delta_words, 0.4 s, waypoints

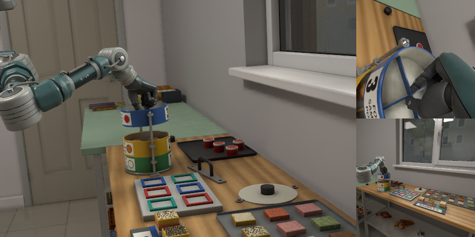R -123 255 1451, 16 98 -8, 55 -2 83, 1, tips 15 33 124, 16 54 125, 6 45 63, -10 43 56, -22 41 51. Base. Camera 1272, -1 18 98, 100 7 0

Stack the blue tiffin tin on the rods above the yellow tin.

R left 2 down 1 near 1 close 1t500508498i501493497m500499500r500500500l500500500 B500500500
